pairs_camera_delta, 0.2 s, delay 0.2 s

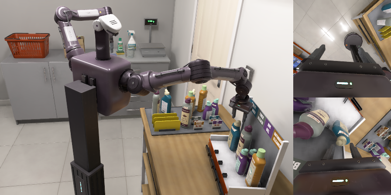R 520 116 1347, 11 80 59, -69 -37 62, 49. L -294 -347 1720, -4 89 45, 80 30 -53, 110. Base. Camera 959, 3 -89 -45

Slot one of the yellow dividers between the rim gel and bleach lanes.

R: position x=-18 y=-15 z=-18 rotation rx=-2.3 ry=-6.4 rz=-1.3 | L: position x=+0 y=+0 z=+0 rotation rx=+0.0 ry=+0.0 rz=-0.1 | base forward=+0 left=+0 turn_left=+0.0
